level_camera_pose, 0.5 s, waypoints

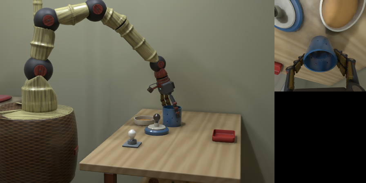R 189 462 1993, 31 95 11, -34 0 94, 99. Camera 1404, 0 17 99, 100 0 0
R547615748531595511466500594099

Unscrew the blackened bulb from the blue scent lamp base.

R547616748530595511466500594120
